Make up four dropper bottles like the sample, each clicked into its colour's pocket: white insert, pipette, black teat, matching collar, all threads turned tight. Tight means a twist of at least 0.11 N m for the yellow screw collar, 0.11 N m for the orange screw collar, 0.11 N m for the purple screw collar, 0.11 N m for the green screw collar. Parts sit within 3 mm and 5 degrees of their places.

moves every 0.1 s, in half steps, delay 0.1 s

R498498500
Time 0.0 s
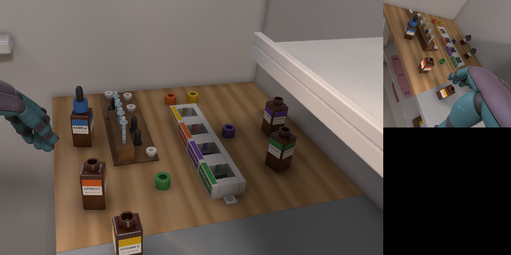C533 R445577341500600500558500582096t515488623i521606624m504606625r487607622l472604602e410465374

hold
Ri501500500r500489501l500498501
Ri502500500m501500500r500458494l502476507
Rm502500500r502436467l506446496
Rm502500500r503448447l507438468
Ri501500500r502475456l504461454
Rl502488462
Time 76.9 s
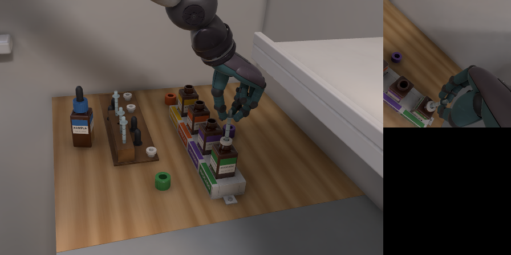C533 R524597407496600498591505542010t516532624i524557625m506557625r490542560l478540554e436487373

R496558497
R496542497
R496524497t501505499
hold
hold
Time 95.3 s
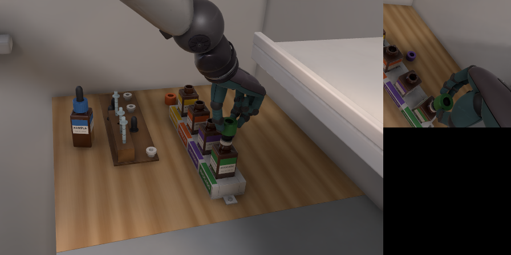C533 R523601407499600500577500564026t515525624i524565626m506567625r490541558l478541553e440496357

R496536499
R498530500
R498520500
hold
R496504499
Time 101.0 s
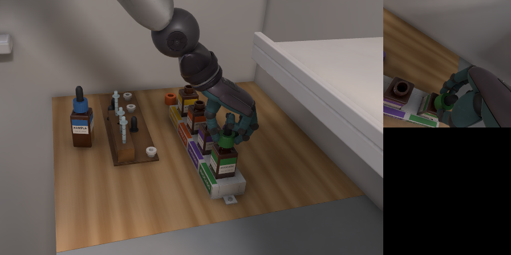C533 R523608407499600500600501507024t515527624i524565626m506567625r490540560l479540554e437491396

R498498498496616497500l500501498
R498496498496628499500
R498496500496638499500
R498496502496646499500t500514497r500501499l500501499
R498498502496648499500
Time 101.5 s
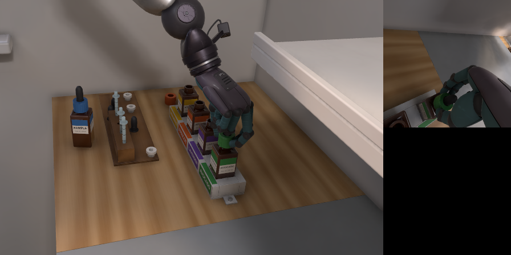C533 R523608407499600501574502433024t516526624i524565625m506566624r490541557l478541552e428509436

R498498502496650499500
R496498499498642500500t502511497i499493498m500496499r500501500
R496498499498602502500t501503499i500498499m500498499r499500500
Rt501498500i500501500m500501500r500499500
R496498499500520502500t501496500i500503500m500503500r500499500
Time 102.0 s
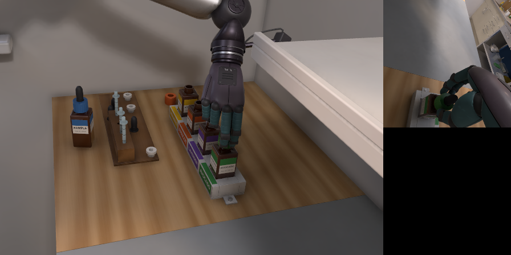C533 R524608407501600500487500401025t514526624i524565625m506567625r490542556l478542551e439532437

R496498499500496500500t501495500i500505500m500504500
R496498499500452500500t501495500i499508500m500506500r500499502l500500503
R498498500500408500500t500497500m500503500r500499506l501498505
R496496499500374500500i500503500m500502500r500499505l501497505
R496498499500358500500l501498504
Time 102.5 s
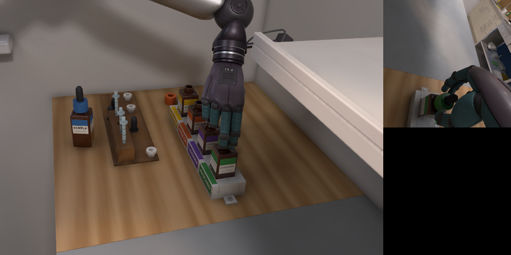C533 R524608407500600500498500400038t515520624i524574626m506573625r490540558l478541553e436530439

R494498497500352500500i500499500r500501504l500500503
R494500497498352500500l500500503
R494500497498360498500r500501503l500500502
R496500499500368498500r500500502
R498498502501380496500l500500501
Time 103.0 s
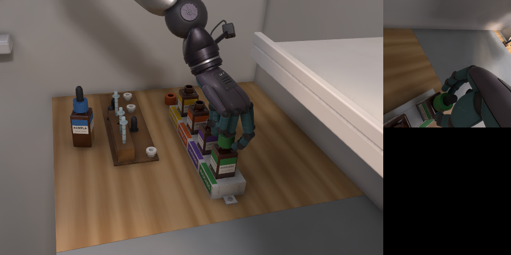C533 R523608407498600500582502442038t515520624i524573626m506573625r490541565l479539559e428506434

R499494504501390496500
R499490504503400496500e553450269
R501488504503404496500e545482266
R502488500503404496500e539512265
R504488501503400496500e534542273
